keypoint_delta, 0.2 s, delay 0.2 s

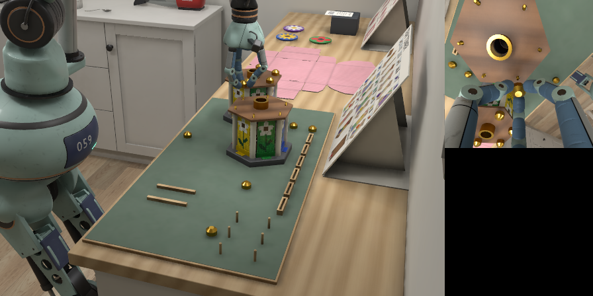R 50 457 1216, -1 100 0, -97 -1 24, 16, tips 0 -17 146, 14 8 146, -14 8 146. Base. Camera 634, 0 46 89, 100 0 0

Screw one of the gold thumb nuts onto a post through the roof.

R500514500488500504516500494t500508496i489494494m510494495 B500500500
